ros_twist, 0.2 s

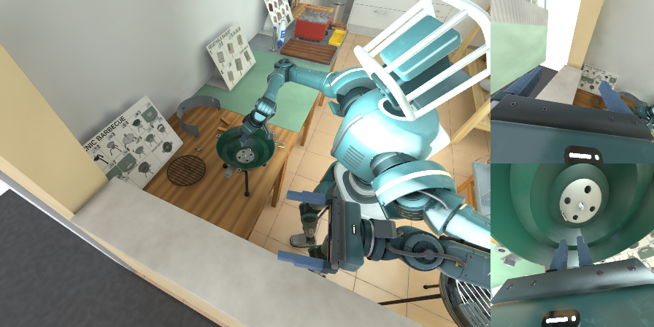R 440 -222 208, 34 -18 -92, 66 74 11, 19. L 394 320 530, 95 -30 -7, -30 -95 1, 110. Base. Camera 488 498 941, -4 -62 -78, -100 7 0

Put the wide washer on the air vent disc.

right_twist: {linear: {x: 0.092, y: -0.065, z: 0.067}, angular: {x: 0.30, y: -0.10, z: -0.63}}
right_gripper: {position: 0.019}
left_twist: {linear: {x: 0.000, y: 0.000, z: 0.000}, angular: {x: 0.00, y: 0.00, z: 0.00}}
left_gripper: {position: 0.110}
cmd_vel: {linear: {x: 0.000, y: 0.000}, angular: {z: 0.00}}
